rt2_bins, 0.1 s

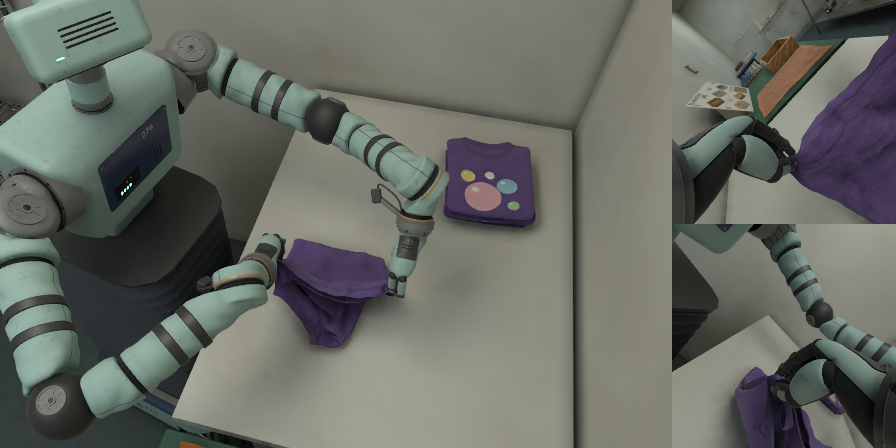R 402 -22 133, -5 30 -95, -16 94 31, 2, tips 13 34 103, 18 48 104, 4 48 104. L 629 35 130, 0 0 -100, -24 97 0, 0, tips 14 -35 103, 18 -49 105, 4 -47 104. Base. Camera 774 -514 1018, -27 55 -79, 90 44 0

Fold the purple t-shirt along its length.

0 128 131 130 127 128 128 255 128 128 128 128 128 128 128 128 128 127 130 130 128 128 128 255 128 128 128 128 128 128 128 128 128 128 128 128
